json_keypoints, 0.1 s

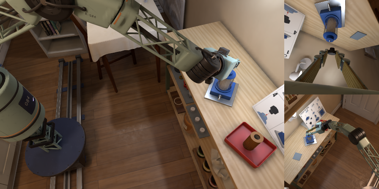R 1201 -172 244, 69 47 -55, -54 84 3, 36. Camera 729 -718 887, 4 59 -81, 97 -21 -11
{"arm": {"points": [1117.2, -227.5, 309.4, 1215.7, -194.9, 242.8, 1185.6, -148.1, 244.5]}}

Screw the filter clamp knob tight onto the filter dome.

{"arm": {"points": [1123.6, -238.7, 302.8, 1211.9, -192.0, 235.6, 1200.9, -175.3, 235.8]}}
